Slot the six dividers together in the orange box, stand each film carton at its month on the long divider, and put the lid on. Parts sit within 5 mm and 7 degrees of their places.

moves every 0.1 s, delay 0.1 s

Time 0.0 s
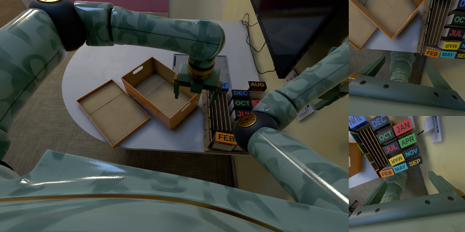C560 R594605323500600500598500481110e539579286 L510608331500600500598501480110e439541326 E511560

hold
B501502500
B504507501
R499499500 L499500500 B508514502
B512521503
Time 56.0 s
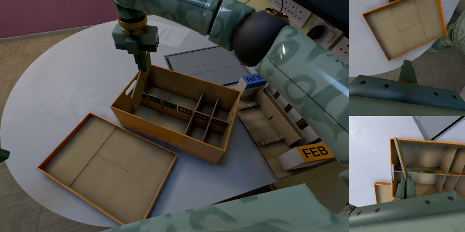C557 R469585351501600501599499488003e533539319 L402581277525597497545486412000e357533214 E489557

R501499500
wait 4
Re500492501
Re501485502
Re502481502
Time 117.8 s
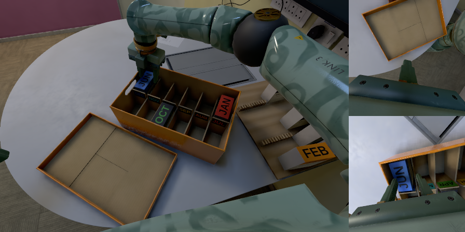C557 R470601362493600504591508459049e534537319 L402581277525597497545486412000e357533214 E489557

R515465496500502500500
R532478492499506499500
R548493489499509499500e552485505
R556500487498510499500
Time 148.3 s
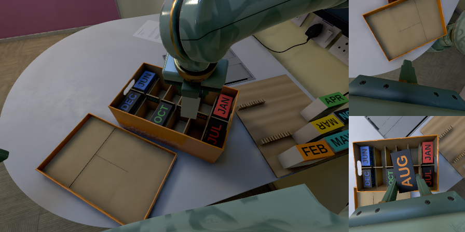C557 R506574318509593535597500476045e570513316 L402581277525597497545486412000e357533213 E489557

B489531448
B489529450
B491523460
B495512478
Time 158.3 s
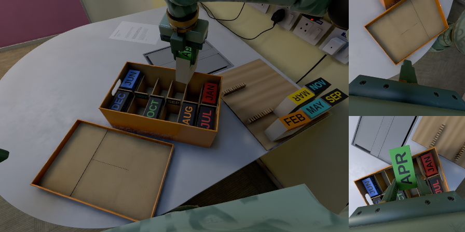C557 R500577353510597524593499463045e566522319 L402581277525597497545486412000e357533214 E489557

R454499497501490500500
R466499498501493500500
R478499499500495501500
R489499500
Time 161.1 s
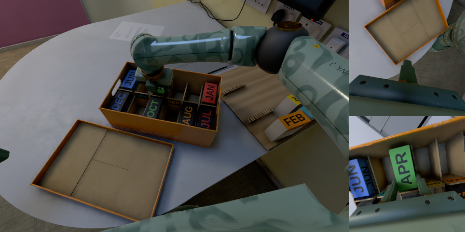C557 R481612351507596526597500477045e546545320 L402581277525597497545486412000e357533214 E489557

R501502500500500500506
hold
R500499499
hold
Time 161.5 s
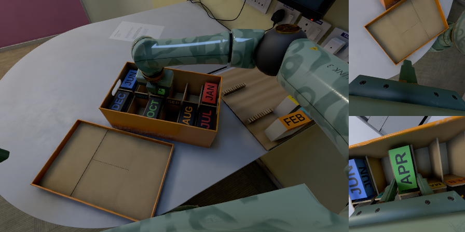C557 R481613352507596526597500477051e546547320 L402581277525597497545486412000e357533214 E489557

hold
hold
R500493500
R500485500
R501474500
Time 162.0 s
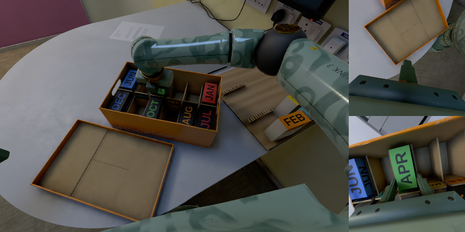C557 R481611351507596527597500477051e546545320 L402581277525597497545486412000e357533214 E489557

R502466499
R506458499
R514456499500501500505
R529470498498504500500
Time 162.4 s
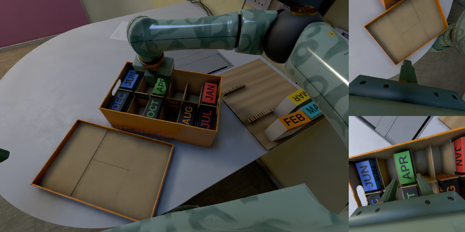C557 R482596351506596527597500477051e551535321 L402581277525597497545486412000e357533214 E489557

R543487497497508501500
R552498497497510502500
R555501497498510502500
R556502496497509501500e551503489
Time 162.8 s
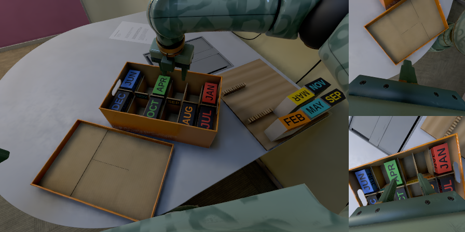C557 R500591350507597523594501466056e569531320 L402581277525597497545486412000e357533214 E489557

R556502496497509501500
R556502496497509501500
R555502496497509501500
R555502496497509501500
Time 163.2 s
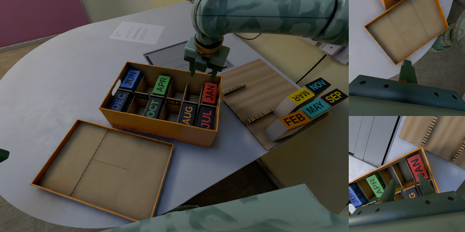C557 R523591349507598519589502454056e590532313 L402581277525597497545486412000e357533214 E489557

R555502496498509501500
R555502496498509501500
R555501496498509501500
R554501496497509502500
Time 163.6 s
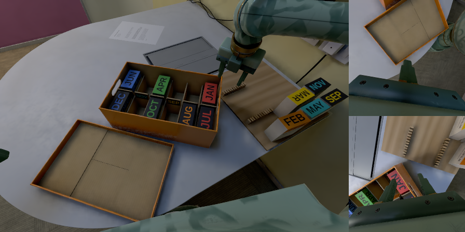C557 R546592347507599515582503443056e607533301 L402581277525597497545486412000e357533214 E489557

R554501497497509502500
R554501497498509501500
R554502496498509501500
R554502496498509501500
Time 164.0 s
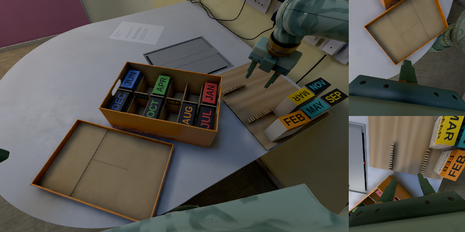C557 R566593346506599511575503434056e616534290 L402581277525597497545486412000e357533214 E489557

R554501497498509501500
R554500497498508501500
R554501496497508501500
R554502496497509501500
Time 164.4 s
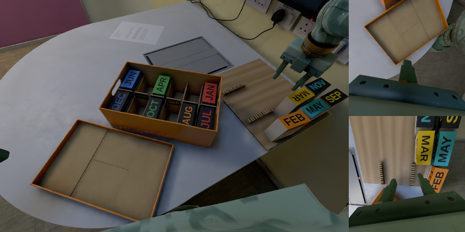C557 R589593344504600507566502425056e624534278 L402581277525597497545486412000e357533214 E489557

R553501497498509501500
R553500497498509501500
R553501496498509502500
R552504496498509502500
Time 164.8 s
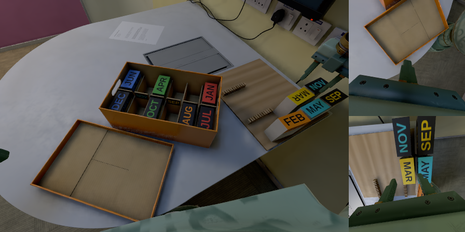C557 R615594343502600502554501416056e627535270 L402581277525597497545486412000e357533214 E489557

R549508497498509501500
R542515498499506500500
R533522498
R522521499
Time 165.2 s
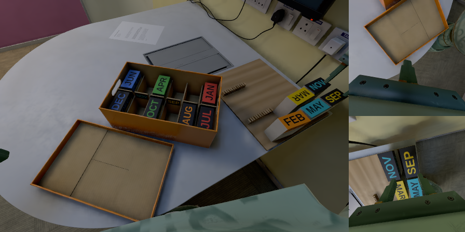C557 R634599341500600500545500411056e627535270 L402581277525597497545486412000e357533214 E489557

R513515500
R506508500
hold
hold
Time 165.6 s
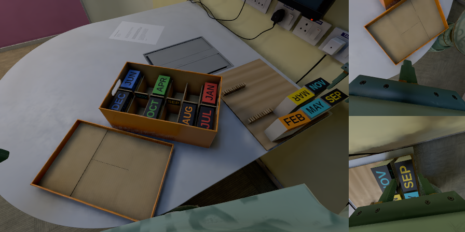C557 R639605341500600500546500411056e627536271 L402581277525597497545486412000e357533214 E489557

hold
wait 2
R499504500
R498508500499501500500
R498513499
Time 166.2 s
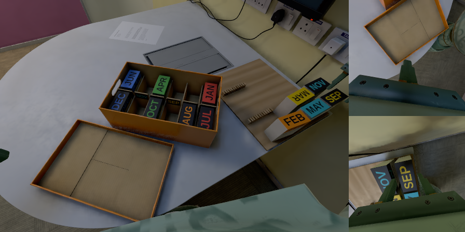C557 R639606341500600500545500411056e627537272 L402581277525597497545486412000e357533214 E489557

R499515499
R500514499
R500511500
R500506500
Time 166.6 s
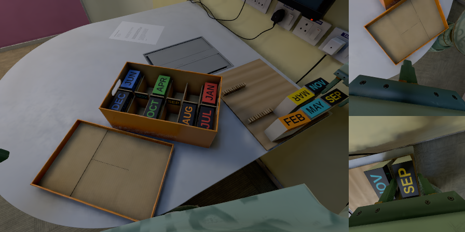C557 R639612341501600499545499411056e626538273 L402581277525597497545486412000e357533214 E489557

hold
hold
R500499500500500501486
R500499500
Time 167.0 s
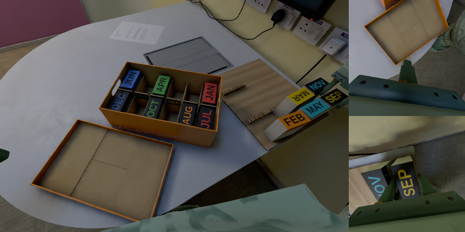C557 R639613341500600499545499411055e626538273 L402581277525597497545486412000e357533214 E489557

hold
hold
hold
hold
R500492500
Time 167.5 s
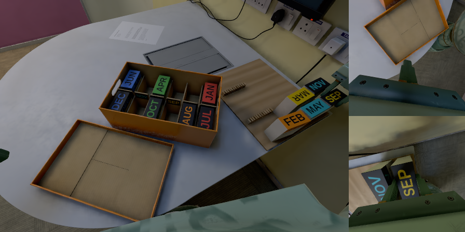C557 R639613341500600499545499411045e626538273 L402581277525597497545486412000e357533214 E489557

R500483499
R500470499
R500458500
R500449500
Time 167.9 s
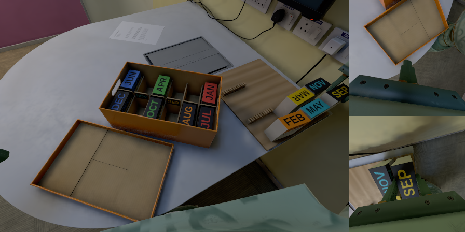C557 R638601341500600499545499411045e627536271 L402581277525597497545486412000e357533214 E489557

R499445499
R493445499
R484450498500499500500
R467468496500495499500
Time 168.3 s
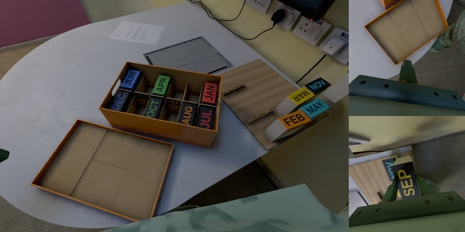C557 R635579341500600499545500411045e627533270 L402581277525597497545486412000e357533214 E489557

R452486495500491499500
R445496494500489500500
R443499494500490501500
R442500493499490501500
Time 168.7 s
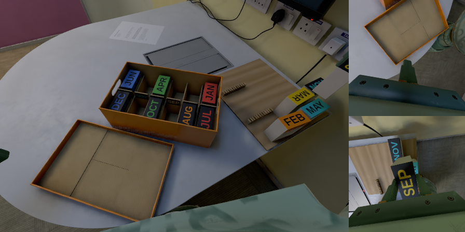C557 R614576339501600500557499418045e628533268 L402581277525597497545486412000e357533214 E489557

R441501493499490501500
R442501493500490501500e495497514
R442501494500490501500e493496518
R442500493500491501500e491496522
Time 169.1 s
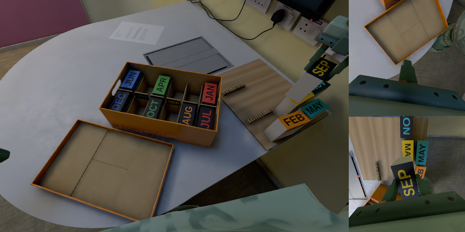C557 R590577337501600500568500427045e625533274 L402582278525597497545486412000e357533214 E489557

R442501493499491500500e488496526
R442500494500490500500
R442500494500490501500
R443500493500490501500
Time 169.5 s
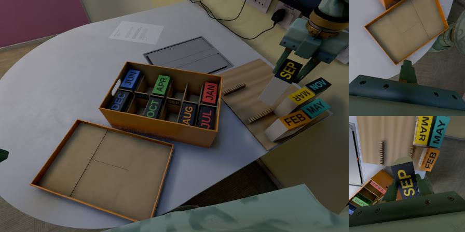C557 R566576334501600500578499437045e619530286 L402581277525597497545486412000e357533214 E489557

R443500493500490501500
R443501493500490500500
R443501493499491500500
R443500493499491501500
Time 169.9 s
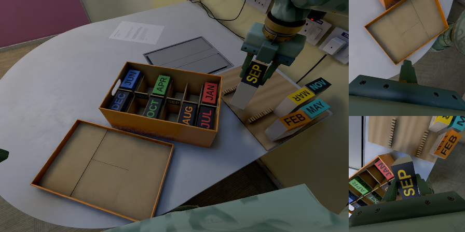C557 R543577331502600500586499449045e607528300 L402581277525597497545486412000e357533214 E489557

R443500494500491501500
R443500494500490501500
R443500494500490501500
R443500493500490501500
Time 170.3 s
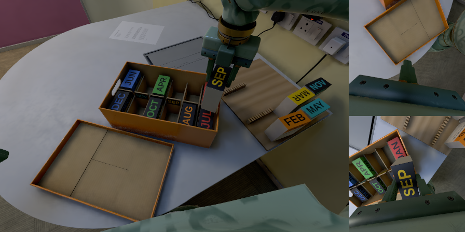C557 R522577329502600500591499459045e594526310 L402581277525597497545486412000e357533214 E489557

R444500493501491500500e449500520
R448500494501491500500
R453500495500492501500
R465500496500494501500
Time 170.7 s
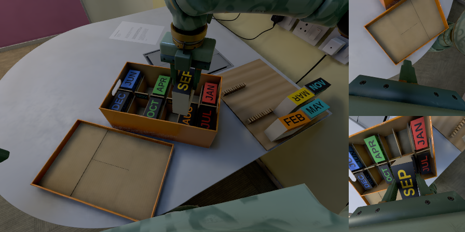C557 R497578327502600501596498473045e568526320 L402581277525597497545486412000e357533214 E489557

R477499498500496501500
R489499499
hold
hold
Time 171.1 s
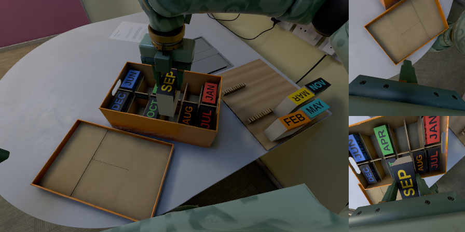C557 R491578326501600501597499477045e562526321 L402581277525597497545486412000e357533214 E489557

hold
hold
R499506499
R499514499
R499524499
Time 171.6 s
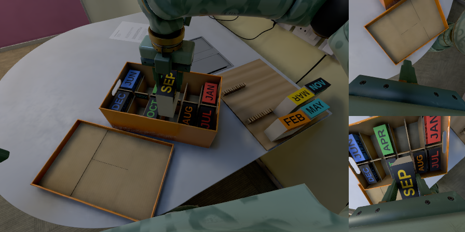C557 R490580326501600501597499476045e562526321 L402581277525597497545486412000e357533214 E489557

R500532500e500526501
R500538500e500531501
R500539500e500530499
R500539500
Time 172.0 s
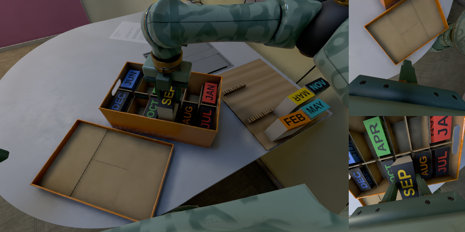C557 R490596326501600501597499477045e562539321 L402581277525597497545486412000e357533214 E489557

R501537500
R501531499
R500524500
R500517500
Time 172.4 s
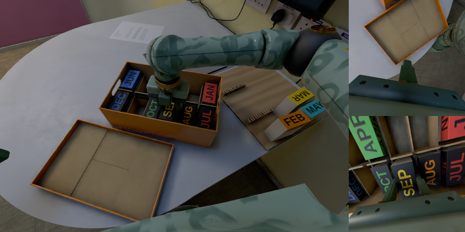C557 R490610326501600501597499477045e562548320 L402581277525597497545486412000e357533214 E489557

R501512499
R501506499
R500502500500501500506
hold
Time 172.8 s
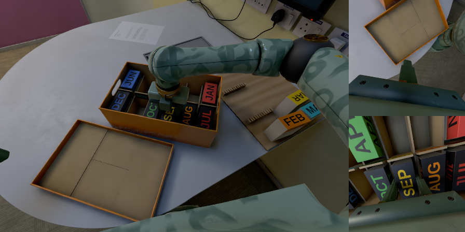C557 R490614326501600501597499476045e562551319 L402581277525597497545486412000e357533214 E489557

hold
hold
hold
hold
hold
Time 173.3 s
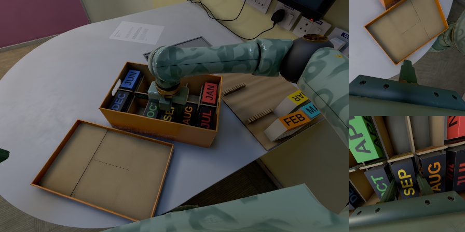C557 R490614326501600501597499476051e561551319 L402581277525597497545486412000e357533214 E489557

hold
hold
R501493499
R500484499
R500473500
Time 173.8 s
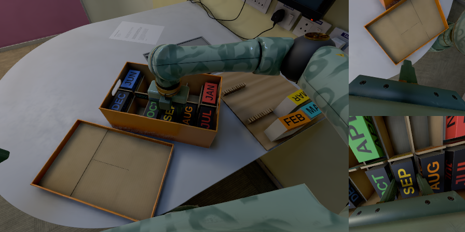C557 R490611326501600501597499476051e562549320 L402581277525597497545486412000e357533214 E489557

R502464500500499500505
R508458499500500500500
R516458497500502500500e517473500
R529472497500508500500e529482496
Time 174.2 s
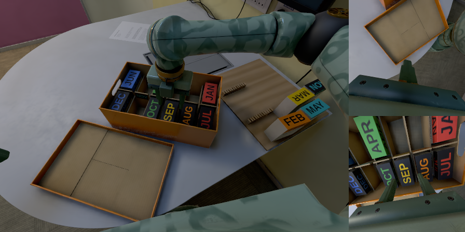C557 R494594326501600501597500475056e566537321 L402581277525597497545486412000e357533214 E489557

R541489496499514500500e540490492
R550499495499517500500e548495487
R555502494499517500500e552498481
R557502494499517500500e554499475
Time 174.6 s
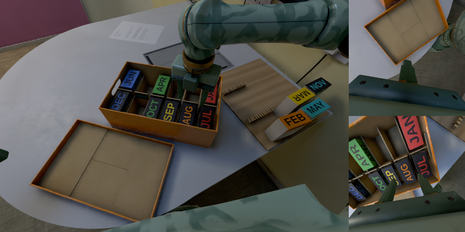C557 R510591324500600501590500457056e579534317 L402581277525597497545486412000e357533214 E489557

R557502494499517499500e551499472
R557503495499517499500
R557503495499517499500
R557502494500517500500
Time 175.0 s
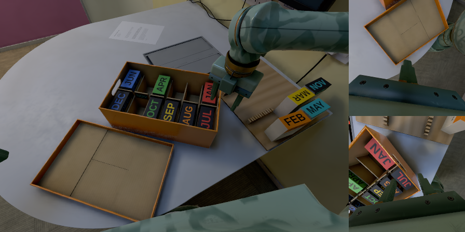C557 R537592322500600500575500434056e606534301 L402581277525597497545486412000e357533214 E489557

R557502494500517500500
R557503494499517499500
R558503495499516499500
R557502495500516499500
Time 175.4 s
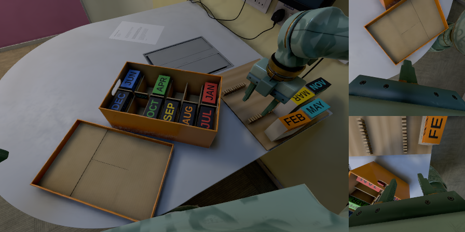C557 R560593320500600499557500418056e622534281 L402581277525597497545486412000e357533214 E489557

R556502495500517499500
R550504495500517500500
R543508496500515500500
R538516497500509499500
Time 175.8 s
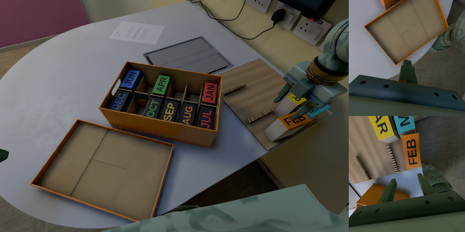C557 R581595318499600500536500407056e629534263 L402581277525597497545486412000e357533214 E489557

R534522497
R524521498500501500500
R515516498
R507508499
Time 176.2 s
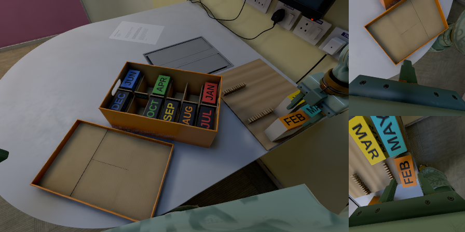C557 R592604317499600499533500406056e631534257 L402581277525597497545486412000e357533214 E489557

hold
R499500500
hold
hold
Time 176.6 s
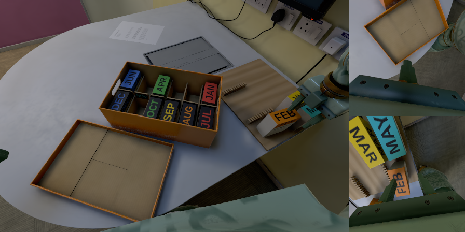C557 R593604317499600499533500406056e631534257 L402581277525597497545486412000e357533214 E489557

hold
R500493500
R500484500
R500472499
R501465499500499499500
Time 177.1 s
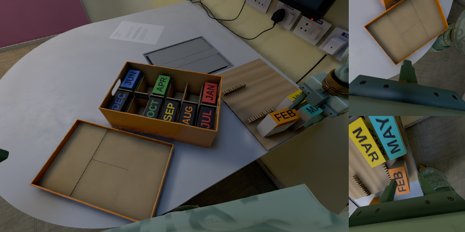C557 R593600317499600499533500406056e631534256 L402581277525597497545486412000e357533214 E489557

R501474500500493499500
R500488500500486500500
R500497500499482500500
R500499500500481500500
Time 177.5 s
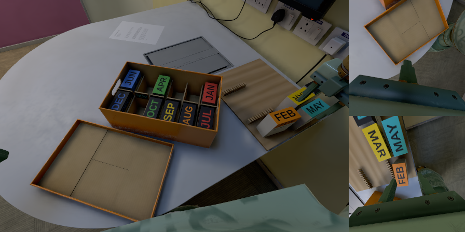C557 R593591317500600500543500410056e631533255 L402581277525597497545486412000e357533214 E489557

R500500500500481500500
R500500500500481500500
R500501500500481500500
R499501500500481500500
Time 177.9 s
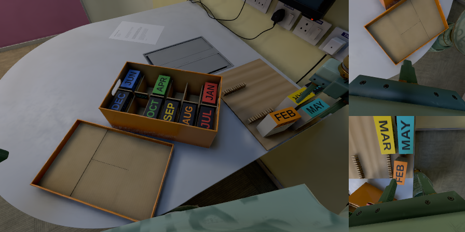C557 R593591317500600499566500425056e631533256 L402581277525597497545486412000e357533214 E489557

R500500499500481500500
R500500499501481500500e501503500
R500500500501481500500
R500500500500481500500
